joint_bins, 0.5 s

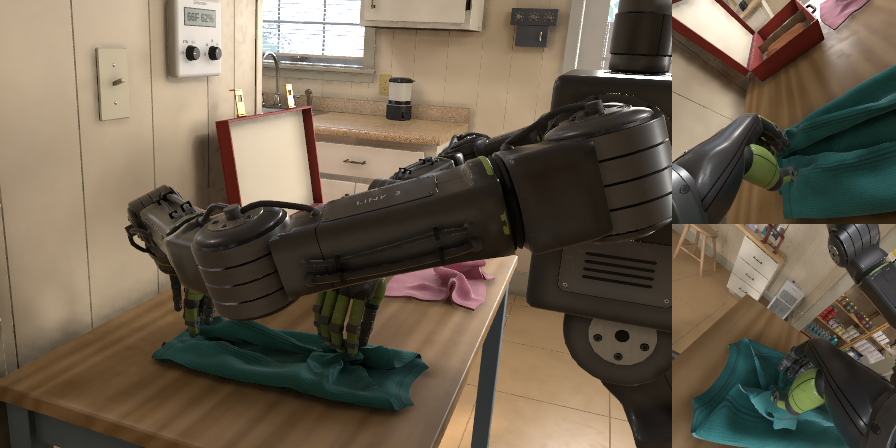R joints 64 42 -88 122 68 -43 -5, 330 1 51, 1 13 -99, 10 99 13, 30, tips 15 25 125, 21 69 126, 4 69 125, -12 70 121, -28 72 109. L joints 70 18 -78 60 95 -57 -44, 580 22 38, 0 1 -100, -24 97 1, 27, tips 15 -26 125, 21 -68 126, 4 -68 126, -13 -69 121, -28 -70 109. Torso joints 447. Base. Camera 60 790 461, 35 -90 -27, -93 -38 4

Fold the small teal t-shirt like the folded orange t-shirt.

147 127 131 135 142 112 137 75 128 129 128 128 127 128 128 128 128 128 127 128 128 127 128 133 157 128 163 131 129 145 72 128 128 128 128 128 128 128 128 128 128 128 128 128 128 128 129 128 128 128
